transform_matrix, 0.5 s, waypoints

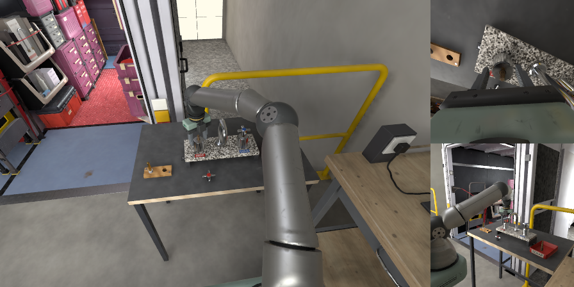R 683 115 115, 0 0 -100, 45 -89 0, 59. Base. Head -8 44. Camera 14 138 737, 71 -10 -70, -15 -99 0
matrix: 0.892 0.452 0.003 0.683 0.452 -0.892 -0.002 0.115 0.001 0.003 -1.000 0.115; gripper: 0.059
base: 0.000 0.000 0.000
head: -0.147 0.770

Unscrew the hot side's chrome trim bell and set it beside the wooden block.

matrix: 0.842 -0.539 0.003 0.682 -0.539 -0.842 -0.001 0.115 0.003 -0.001 -1.000 0.112
